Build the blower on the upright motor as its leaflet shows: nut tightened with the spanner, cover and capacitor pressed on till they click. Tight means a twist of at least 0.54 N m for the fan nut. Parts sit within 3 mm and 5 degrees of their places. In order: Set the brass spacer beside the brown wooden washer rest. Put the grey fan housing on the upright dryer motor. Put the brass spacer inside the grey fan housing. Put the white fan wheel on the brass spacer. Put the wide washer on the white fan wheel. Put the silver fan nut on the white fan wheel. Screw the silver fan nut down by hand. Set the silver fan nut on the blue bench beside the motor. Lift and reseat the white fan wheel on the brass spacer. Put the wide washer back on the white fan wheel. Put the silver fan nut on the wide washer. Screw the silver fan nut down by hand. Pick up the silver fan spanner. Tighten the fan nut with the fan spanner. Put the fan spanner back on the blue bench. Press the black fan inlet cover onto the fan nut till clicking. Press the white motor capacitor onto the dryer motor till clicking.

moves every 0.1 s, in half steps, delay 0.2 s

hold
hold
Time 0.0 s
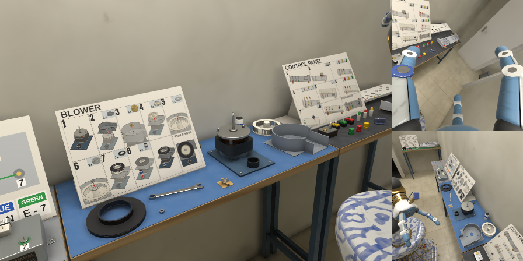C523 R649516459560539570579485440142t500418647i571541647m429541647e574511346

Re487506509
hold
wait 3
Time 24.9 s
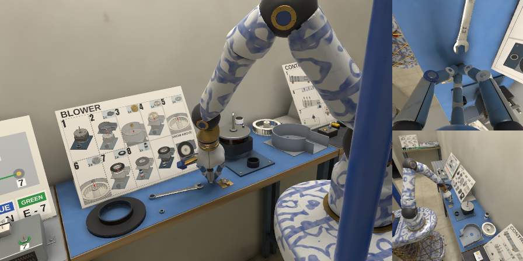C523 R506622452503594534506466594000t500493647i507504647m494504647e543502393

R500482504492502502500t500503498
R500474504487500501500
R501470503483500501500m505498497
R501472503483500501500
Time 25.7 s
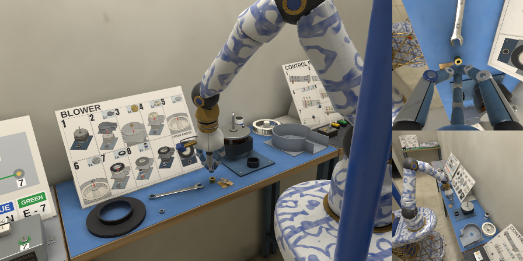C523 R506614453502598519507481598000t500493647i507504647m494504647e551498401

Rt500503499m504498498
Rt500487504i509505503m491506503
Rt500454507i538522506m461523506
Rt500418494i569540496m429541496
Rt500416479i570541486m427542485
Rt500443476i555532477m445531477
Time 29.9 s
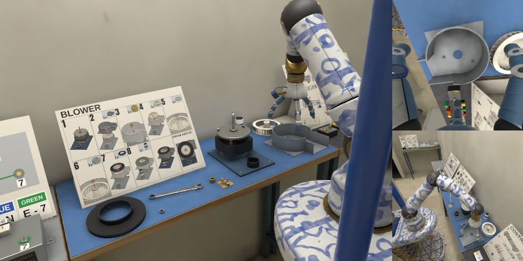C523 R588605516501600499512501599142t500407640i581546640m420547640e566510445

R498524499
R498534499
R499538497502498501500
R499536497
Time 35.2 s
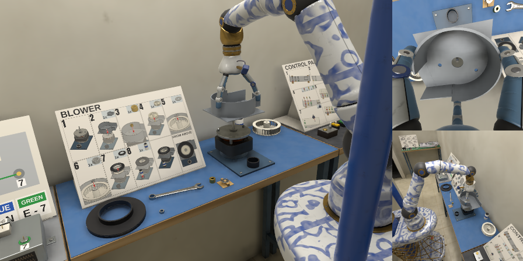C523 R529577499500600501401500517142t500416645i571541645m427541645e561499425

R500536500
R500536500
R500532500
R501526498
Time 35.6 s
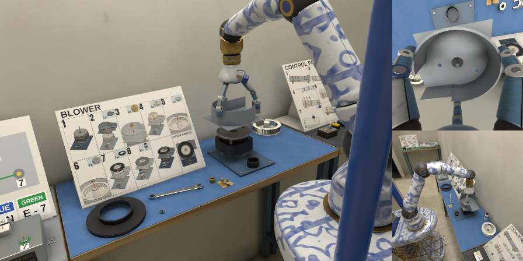C523 R529585499500600501401500517142t500416645i572541645m428541645e560500426

R501518498
R500514500i487491505m513489505
R500508500
hold
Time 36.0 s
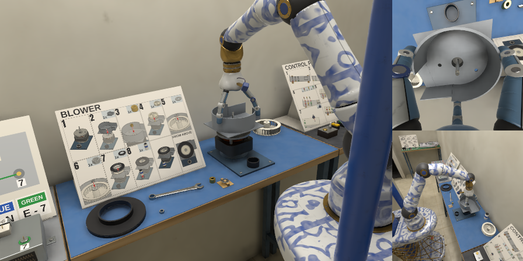C523 R529589499500600501401500517142t500416645i572541645m428541645e559501427

hold
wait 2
R500502500
R499504502
R499506502
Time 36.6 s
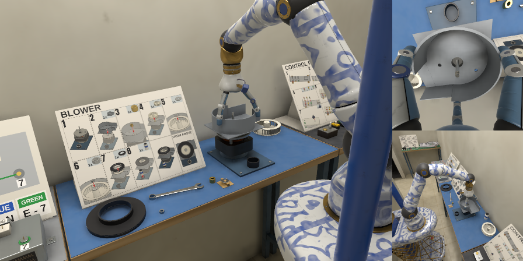C523 R529590499500600501401500517142t500416645i572541645m427541645e559501427

R500508500
R500510500
R500508500
R500508500
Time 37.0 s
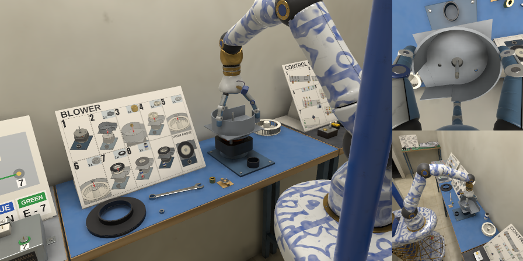C523 R529592499500600501401500517142t500415645i572540645m427540645e558502428

R500506500
R500506500
R500504500
R500502500t500514505i488490505m512491505
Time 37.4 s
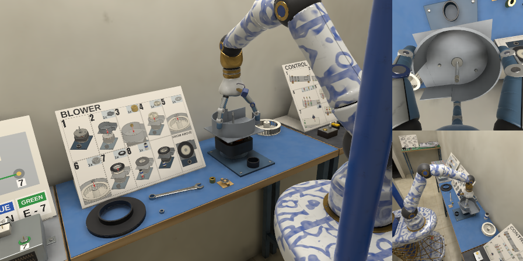C523 R529593499500600501401500517142t500415645i572540645m427540645e558502428

R500504500
hold
R500498500
hold
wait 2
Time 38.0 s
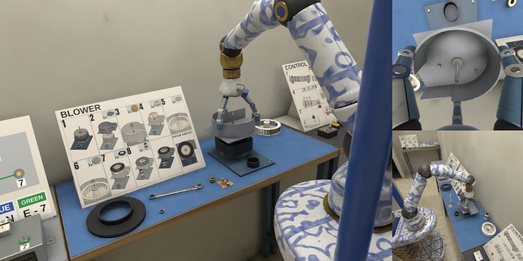C523 R529594499500600501402500517142t500415644i572541645m426541645e558502429

R500500500
hold
Rt500511504i491493504m509493504
Rt500504501i497498501m503498501
Rt500499500i501500500m499500500
Rt500499500i501500500m499500500
Rt500498499i501501500m499501500
Rt500498499i501501500m499501500
Rt500496498i504503498m496502498
Rt500493495i507504495m494504495
Rt500496497i505503496m496503496
Rt500499499
hold
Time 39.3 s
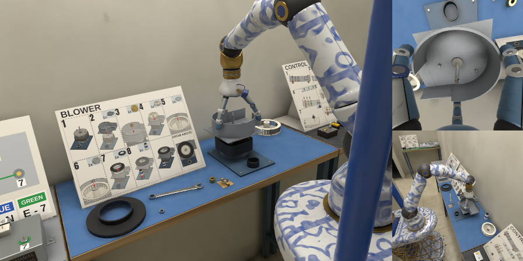C523 R529594499500600501401500517142t500408640i579545642m421544642e558502428

Ri500501500m500501500
R500496500
R500484500
R500468500
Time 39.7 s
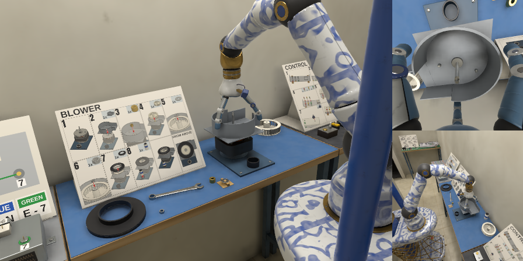C523 R529593499500600501401500517142t500408641i580546640m420546640e558502428

R501450498
R501438498500498500500
R503424492500496500500
R504414486500494500500t500503502i496498502m503498502
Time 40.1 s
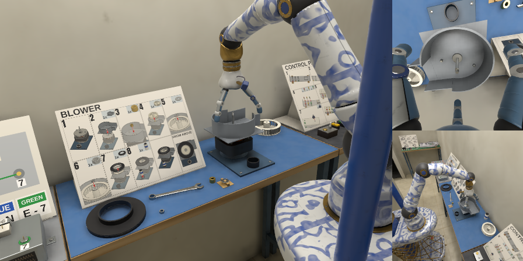C523 R529581499500600501401500516142t500408641i580546641m420546640e560500426

R508404472500490500500t500509505i492495505m508496505
R513398456498486499500t500512506i489493506m511494506
R517398442498484499500t500510504i491494504m510494505
R520402430498484499500t500507501i492495502m508495502
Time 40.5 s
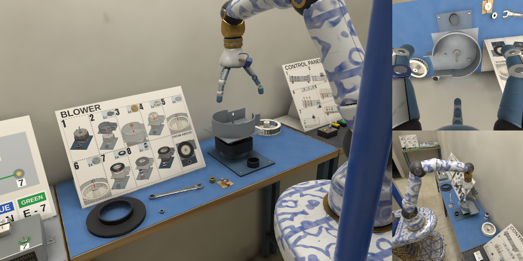C523 R531563493500600502400500509142t500415645i574543644m426543644e567495419

R520412416498482499500t500504501i491495501m509495501
R521422407498480499500t500503500i489494500m511494500
R519434399496480500500t500505500i490494500m510494500
R517446390496480500500t500509500i490495500m510494500
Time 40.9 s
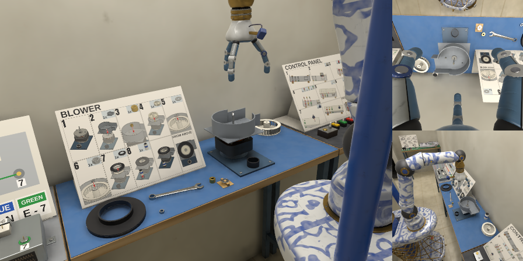C523 R536541473500600502400500494127t500424647i560534647m440535647e579489406

R508464387498480499500t500510500i490494500m510494500
R498482387498480499500t500509500i490494500m510494500
R484510405497480498500t500508500i490494500m510494500
R470536427497482498500t500508500i490494500m510494500
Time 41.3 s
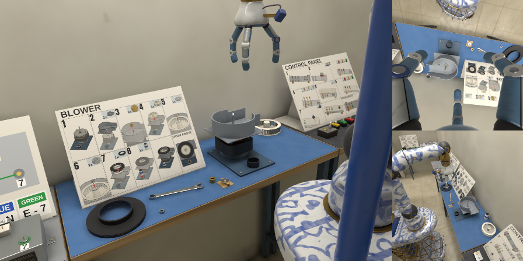C523 R537535452499600502402500481104t500434647i550529647m450529647e594487394

R454564457496482500500t500509500i490494500m510494500
R443584481497480501500t500509500i490494500m510494500
R439598504499480502500t500510500i489494500m510494500
R441604519499480502500t500510500i489494500m510494500
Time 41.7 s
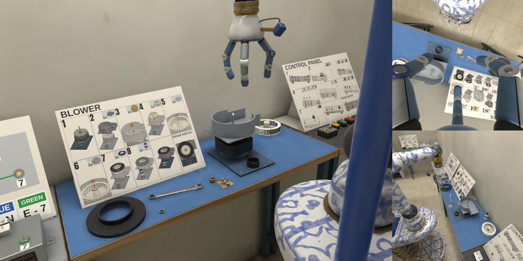C523 R527550442500600501406501466077t500446647i537521647m463521647e594487393

R444606529499480502500t500510500i489494500m510494500
R448608534501480503500t500512500i490495500m510494500
R454610535501480503500t500512500i495497500m505498500
R459612536501482503500t500512500i497498500m505498500
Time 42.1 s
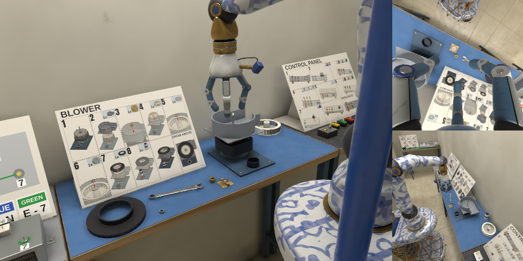C523 R516570447500600500411500454053t500457647i526515647m473515647e580488400

R465612533502484501500t500513500e428522535
R472608530502486501500t500503499i495497498m506496498e432524533
R479600522502488504500t500502500i499500500m501499500e442524532
R487590518502490504500t500502499i498499499m501499499
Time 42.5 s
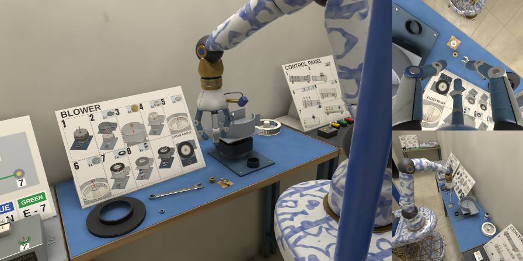C523 R508597454501600499419500442036t500471647i521512646m479512646e564493409

R494576510502494501500t500509498i494496498m506496498
R495564504502496501500t500502500i501501501m499501501
R498550503t500501500i499499500m501499500
R501536503502498501500t500498501i504503501m496502501
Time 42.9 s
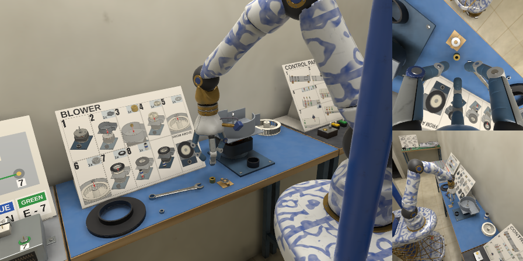C523 R506611455500600500421500438028t500476645i518510645m482511645e555498415

R502520501
hold
hold
hold
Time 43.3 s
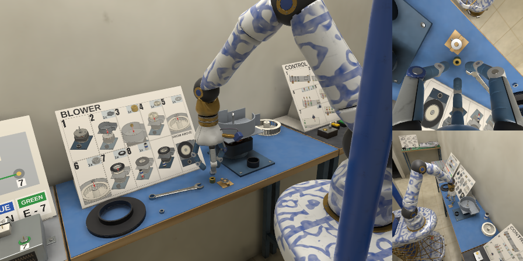C523 R506616456500600500422500438035t500474646i522513646m478512646e553500416

R500510500
R500520500
R503526499
R504528500497498501500
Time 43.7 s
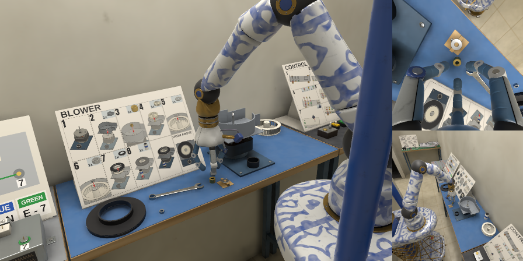C523 R506619456500600501422500438036t500474646i522513646m478513646e552500417

R503528499
R502526501500500500500
R500520500
R500514500
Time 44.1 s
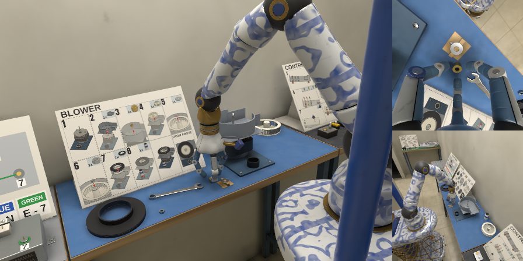C523 R507625456500600500422499437036t500474646i522513646m478513646e549503420

hold
hold
Rt500502500i499499500m502499500
R500500500t500508500i494496500m507496500
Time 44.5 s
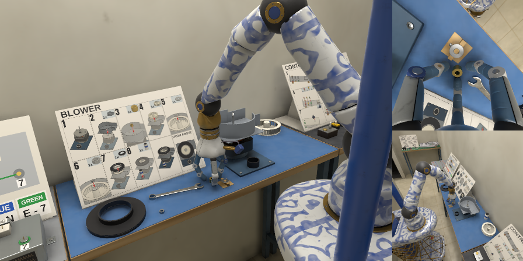C523 R507627456500600500422499437035t500474646i522513646m478512646e548504420

Rt500511500i491494500m510495500
Rt500512500i490494500m510494500
Rt500502499i497498499m503498499
Rt500505497i493496496m507496496
Rt500508495i489494493m511493493
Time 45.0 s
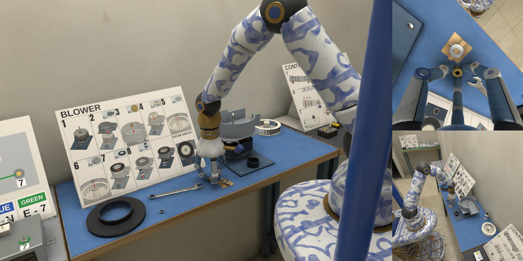C523 R507627456500600500422500437016t500484647i515508647m486508647e548504420

Rt500509496
Rm510494495
hold
hold
